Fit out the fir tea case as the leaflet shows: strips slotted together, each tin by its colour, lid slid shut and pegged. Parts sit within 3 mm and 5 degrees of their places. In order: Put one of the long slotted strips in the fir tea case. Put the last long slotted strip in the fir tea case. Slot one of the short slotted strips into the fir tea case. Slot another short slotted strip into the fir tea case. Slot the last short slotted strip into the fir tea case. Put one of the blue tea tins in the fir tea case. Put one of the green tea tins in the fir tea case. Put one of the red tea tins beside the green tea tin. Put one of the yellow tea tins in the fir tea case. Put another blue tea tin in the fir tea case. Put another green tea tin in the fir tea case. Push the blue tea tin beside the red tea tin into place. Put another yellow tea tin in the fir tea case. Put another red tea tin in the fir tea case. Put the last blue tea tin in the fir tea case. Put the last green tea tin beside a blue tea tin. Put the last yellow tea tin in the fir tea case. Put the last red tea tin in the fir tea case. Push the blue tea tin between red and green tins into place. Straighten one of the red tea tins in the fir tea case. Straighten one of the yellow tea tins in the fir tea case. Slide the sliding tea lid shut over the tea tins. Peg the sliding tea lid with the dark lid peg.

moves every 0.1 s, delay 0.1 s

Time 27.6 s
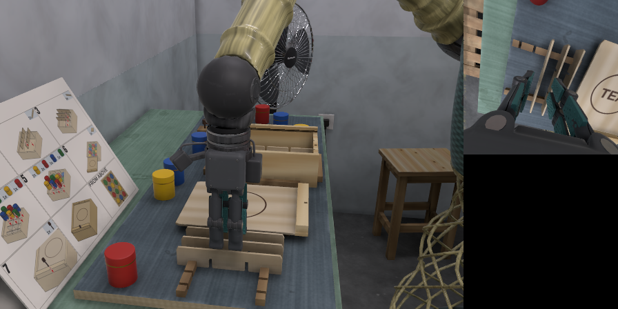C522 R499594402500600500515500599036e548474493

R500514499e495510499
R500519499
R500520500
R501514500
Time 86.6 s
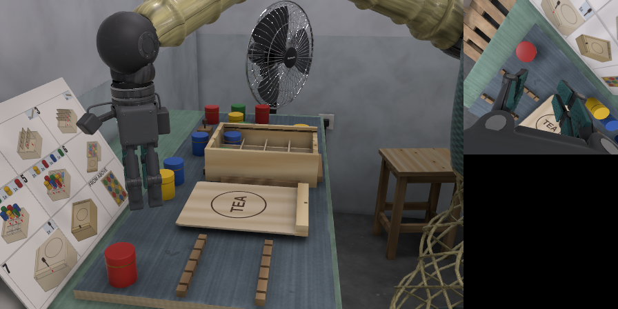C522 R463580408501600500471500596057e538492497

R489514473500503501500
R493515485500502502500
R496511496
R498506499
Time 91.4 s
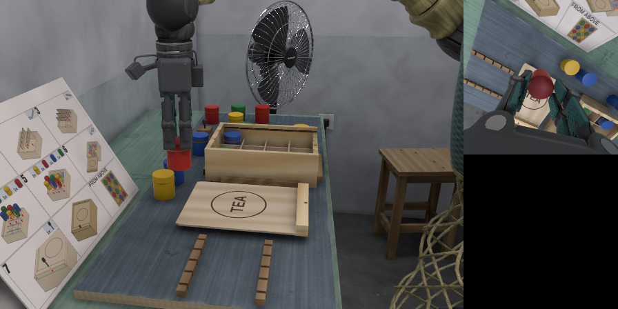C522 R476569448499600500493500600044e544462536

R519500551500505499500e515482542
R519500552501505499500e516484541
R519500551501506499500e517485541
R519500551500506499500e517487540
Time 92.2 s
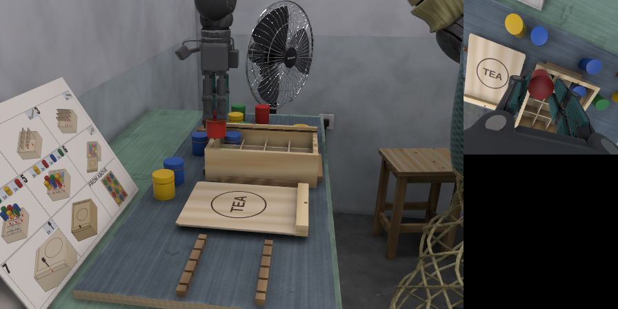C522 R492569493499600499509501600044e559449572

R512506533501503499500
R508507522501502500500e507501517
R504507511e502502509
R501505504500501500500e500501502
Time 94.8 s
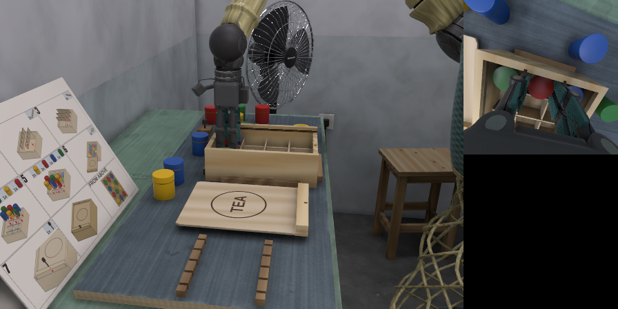C522 R498594509500600500515500599044e555455578

hold
R500500499500500500510
R500500499500500500506
hold
hold
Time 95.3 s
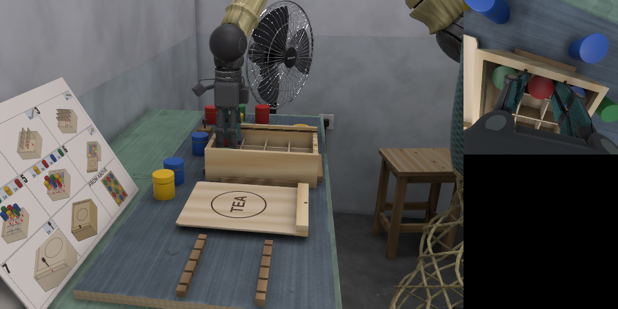C522 R498594509500600500515500599050e555455577

hold
hold
R500494500
R501487500
R501479500
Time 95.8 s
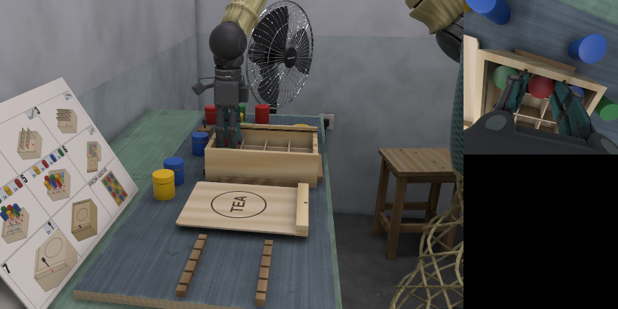C522 R498592509500600500515500599050e555455578

R501473502500500500507e512491510
R501474515e516492521
R502480531e519494530
R503488544e521498537
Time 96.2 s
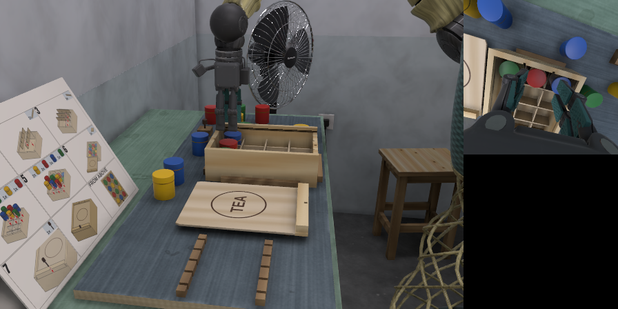C522 R498582513500600500515500599057e561451583

R504494549e521502539
R504499551e521504539
R504500551e521506538
R504499551e522507537
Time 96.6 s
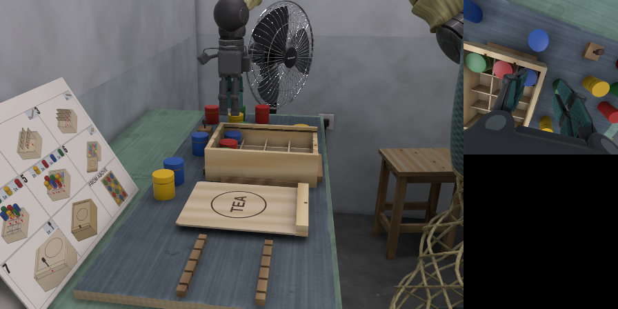C522 R500580534500600500514500599057e570451600

R504500552e523507536
R504500552e524508534
R504501551e523510532
R504505547e520511529
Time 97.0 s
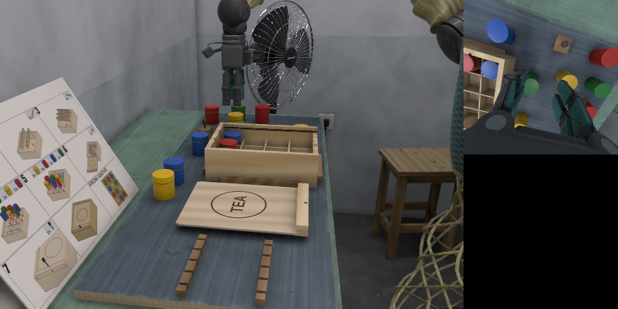C522 R501580557500600499514501599057e580455617

R503508542e516511524
R502511529e509509515
R501512516
R500509507
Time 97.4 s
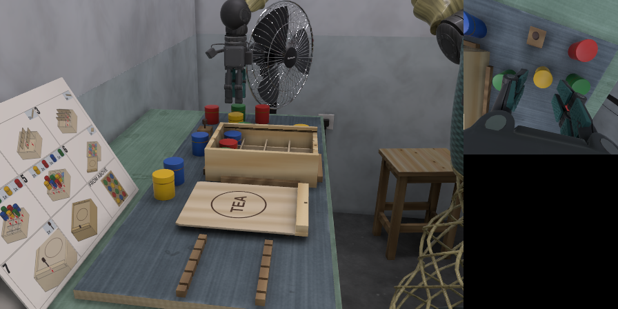C522 R502584572500600499514501599057e587460628

R500505502
R500502500
hold
R500500499
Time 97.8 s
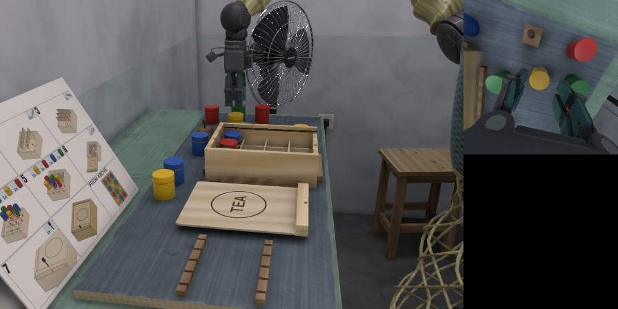C522 R502586574500600500514500599057e586461628

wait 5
R500499499
hold
hold
hold
R501504499
R501509499
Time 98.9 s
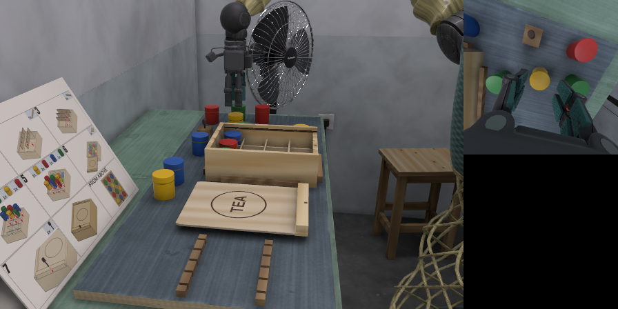C522 R502586573500600500514500599057e586461628

R501515499
R501518499e492507500
R501517499
R500513499
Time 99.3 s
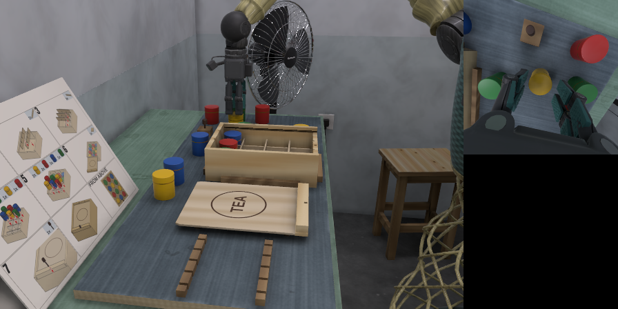C522 R503593573500600500514500599057e583463627

R500508499
R500505499
hold
hold
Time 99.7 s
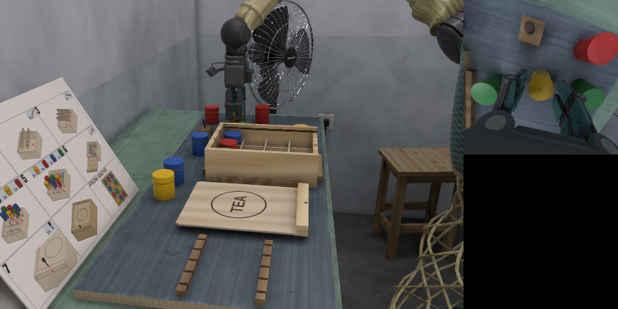C522 R503597573500600500515500599057e581464626

R501499500500500500460
R501499499500500500460
R500499499500500500460
R500500500500500500490
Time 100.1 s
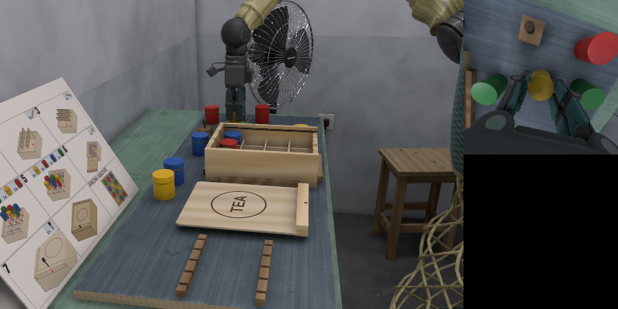C522 R503597573500600500515500599044e581464626

R500500500500500500490
R500500499500500500490
hold
hold
hold
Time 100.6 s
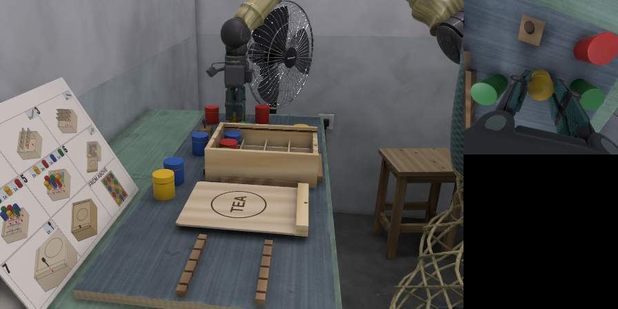C522 R503597573501600500515500599044e581464626

hold
R501493500
R501484500e510497505
R501472499e515493506
R501462498e518488504
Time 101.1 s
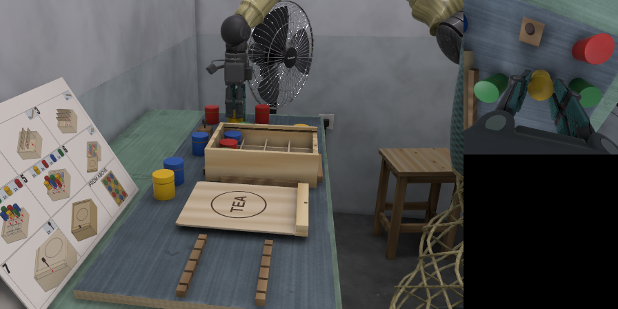C522 R503594573500600500514500599044e583463627

R501456494500500500500e518484500
R502457486e514483495
R505467470e503481485
R506479454e492481476
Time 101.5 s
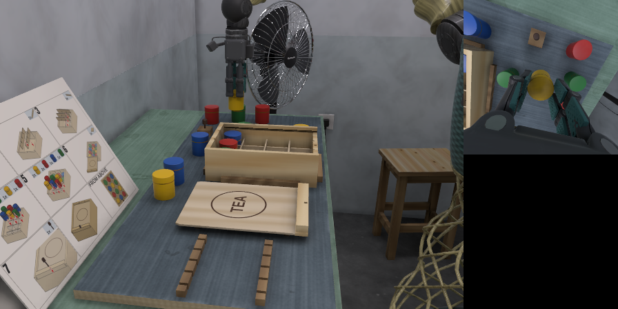C522 R503576570500600500515500599044e590457627

R507490445e484482469
R508496443e481485467
R508499444e480487466
R508500444e480488465
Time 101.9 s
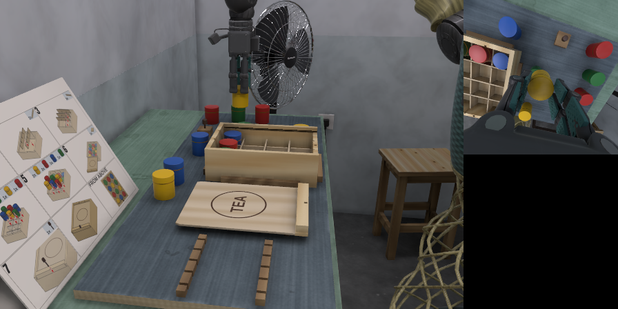C522 R506570549500600501515499599044e585449614

R507500444e481489463
R508500444e482490462
R508502445e482492462
R507503449e483494463
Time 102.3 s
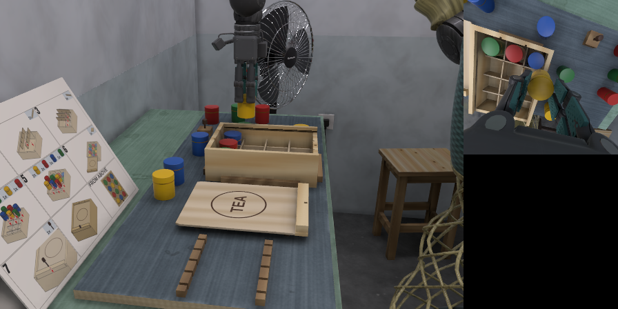C522 R510570525500600501515499599044e577444597

R505506461e485498471
R504507473e489500480
R503507486
R501505495
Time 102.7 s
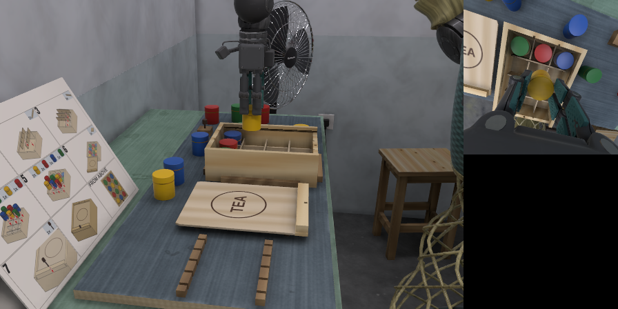C522 R512573508500600501515499599044e570442584

R500502499
hold
R500500500
hold
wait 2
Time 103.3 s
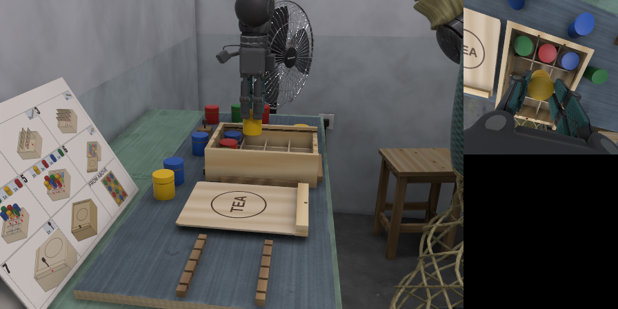C522 R513574506500600500515500599044e569442582

hold
R500505499
R500512499
R500521499501500499500
R500528500e485510491
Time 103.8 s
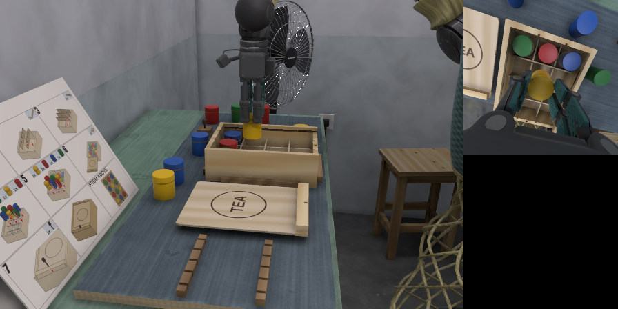C522 R513578506500600500515500599044e568443581

R500531500500500500500e484512492
R500529500e486511491
R501522500e489508492
R501515499e492506494
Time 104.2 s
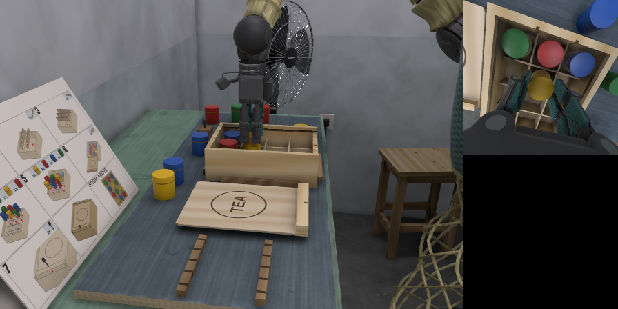C522 R513591506501600500515499599044e561447577

R500509499
R500506500
R500503500
hold
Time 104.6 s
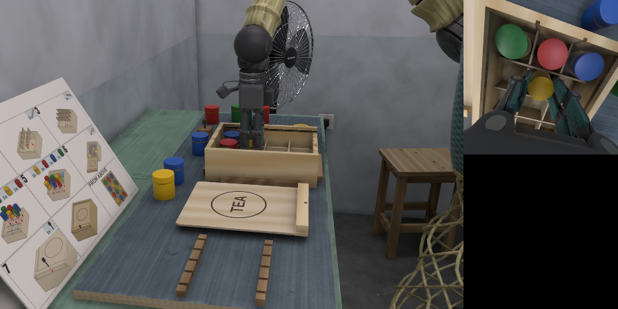C522 R513594506501600500515499599044e559449575

hold
R500501500500500500510
R500501500500500500506
hold
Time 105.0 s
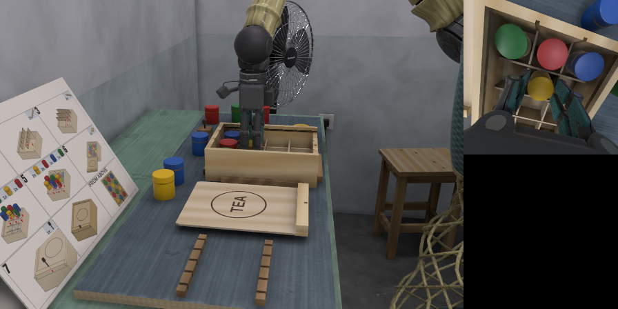C522 R513595506501600500515499599054e559449575

hold
hold
hold
R501494500
R501487500
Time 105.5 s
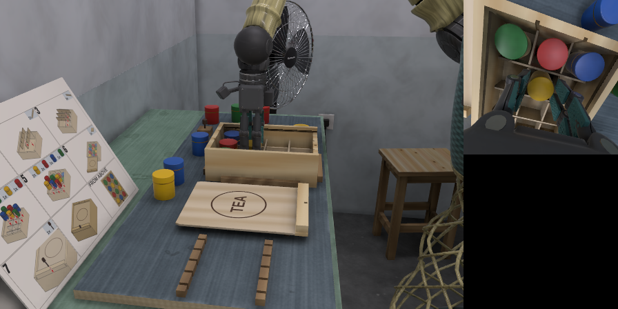C522 R513595506501600500515499599050e559449575

R501479500
R499474499500499500507e511493511
R491474495500495500500e506498511
R482479491500490500500e498505507
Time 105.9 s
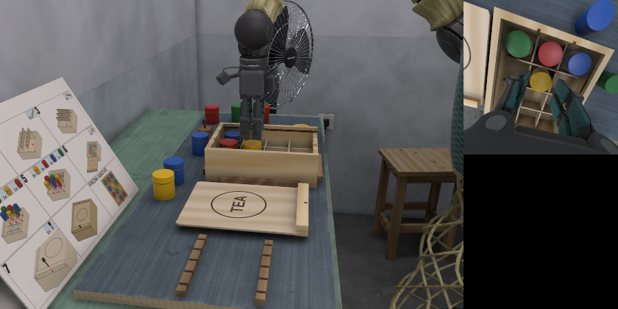C522 R512585506500600500513500599055e563446578

R474486487500486500500e490512502
R471493485500483499500
R470497484500482500500
R469499484500482500500
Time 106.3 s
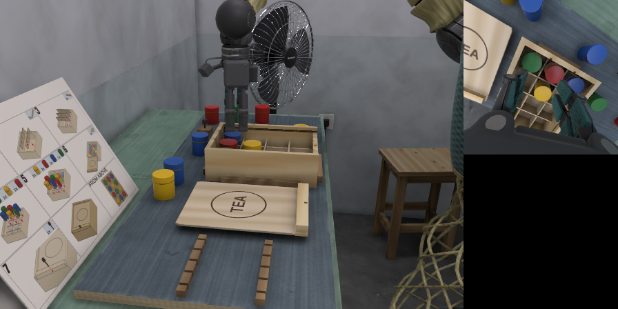C522 R501580500501600500491500600057e559450579

R469500484500483500500e481520493
R469500485500483501500e481521494
R469500486500483501500
R470500485499482501500
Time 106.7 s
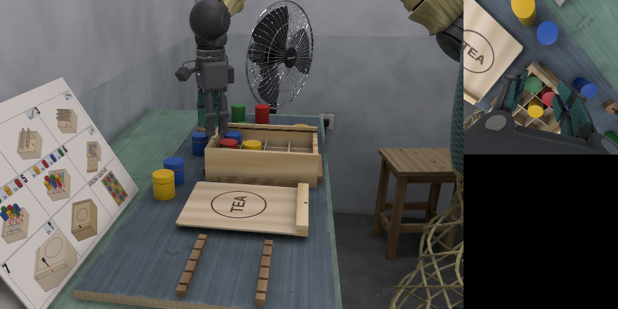C522 R487580494501600501465500594057e551459576

R470501483499482501500
R470503485500483501500
R471506486500484501500e483522487
R474508487500485500500e484523489
